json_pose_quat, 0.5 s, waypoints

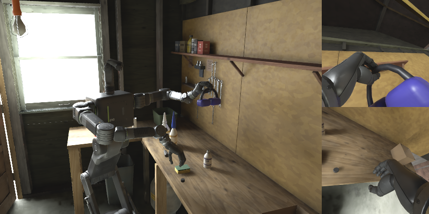R 522 117 208, 0 0 -100, 82 57 0, 38, tips 15 20 124, 21 74 125, 4 73 125, -12 74 122, -27 75 109. L 450 506 595, 99 15 -3, -4 6 -100, 4, tips 16 -37 124, 21 -55 125, 5 -57 125, -13 -55 122, -28 -54 109. Camera 1466 -856 904, -72 65 -25, 67 74 0
{"right": {"position": [0.522, 0.117, 0.208], "rotation": [0.000, -0.464, -0.886, 0.000], "gripper": 0.038, "thumb": [0.015, 0.020, 0.124], "index": [0.021, 0.074, 0.125], "middle": [0.004, 0.073, 0.125], "ring": [-0.012, 0.074, 0.122], "little": [-0.027, 0.075, 0.109]}, "left": {"position": [0.450, 0.506, 0.595], "rotation": [0.543, -0.529, 0.485, -0.437], "gripper": 0.004, "thumb": [0.016, -0.037, 0.124], "index": [0.021, -0.055, 0.125], "middle": [0.005, -0.057, 0.125], "ring": [-0.013, -0.055, 0.122], "little": [-0.028, -0.054, 0.109]}}

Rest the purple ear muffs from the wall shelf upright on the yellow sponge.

{"right": {"gripper": 0.039, "thumb": [0.015, 0.019, 0.124]}, "left": {"position": [0.415, 0.423, 0.421], "rotation": [0.493, -0.453, 0.553, -0.496], "gripper": 0.000, "thumb": [0.015, -0.055, 0.117], "index": [0.021, -0.045, 0.121], "middle": [0.005, -0.051, 0.123], "ring": [-0.012, -0.053, 0.121]}}
